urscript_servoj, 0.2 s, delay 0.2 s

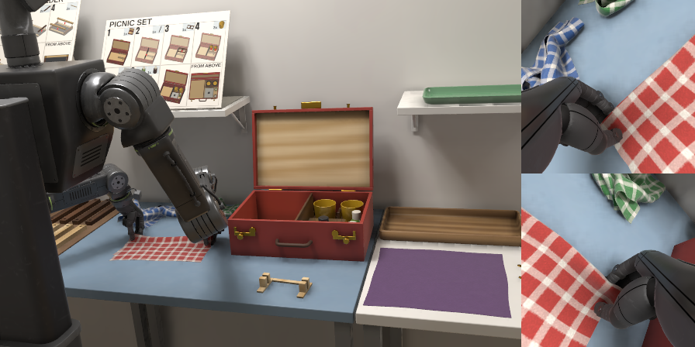R joints 15 17 -28 89 13 -77 28, 477 -152 815, -31 1 -95, 95 -1 -31, 8, tips 13 30 103, 20 50 105, 5 51 105, -8 35 51, -18 34 45. L joints 20 13 -38 85 11 -77 35, 482 88 816, -31 0 -95, -95 1 31, 8, tips 13 -31 103, 20 -52 105, 5 -52 105, -8 -34 51, -18 -33 47. Torso joints 840. Base. Camera -907 -795 1468, 91 31 -29, 29 -95 -8
servoj([0.2570, 0.2920, -0.4897, 1.5507, 0.2271, -1.3493, 0.4836]) # right
rq_move(230) # right
set_thumb([0.013, 0.030, 0.103]) # right
set_index([0.020, 0.050, 0.105]) # right
set_middle([0.005, 0.051, 0.105]) # right
set_ring([-0.008, 0.035, 0.051]) # right
set_little([-0.018, 0.034, 0.045]) # right
servoj([0.3531, 0.2242, -0.6596, 1.4780, 0.1974, -1.3519, 0.6139]) # left
rq_move(228) # left
set_thumb([0.013, -0.031, 0.103]) # left
set_index([0.020, -0.052, 0.105]) # left
set_middle([0.005, -0.052, 0.105]) # left
set_ring([-0.008, -0.034, 0.051]) # left
set_little([-0.018, -0.033, 0.047]) # left
set_torso([0.840])
set_base([0.000, 0.000, 0.0000])

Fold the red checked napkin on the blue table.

servoj([0.2597, 0.2908, -0.4899, 1.5454, 0.2280, -1.3481, 0.4822]) # right
rq_move(156) # right
set_thumb([0.012, 0.018, 0.104]) # right
set_index([0.020, 0.062, 0.105]) # right
set_middle([0.005, 0.062, 0.106]) # right
set_ring([-0.008, 0.034, 0.055]) # right
set_little([-0.018, 0.033, 0.050]) # right
servoj([0.3556, 0.2227, -0.6595, 1.4727, 0.1987, -1.3504, 0.6124]) # left
rq_move(158) # left
set_thumb([0.013, -0.018, 0.104]) # left
set_index([0.020, -0.061, 0.105]) # left
set_middle([0.005, -0.060, 0.105]) # left
set_ring([-0.008, -0.034, 0.053]) # left
set_little([-0.017, -0.033, 0.049]) # left
set_base([0.000, 0.000, -0.0001])
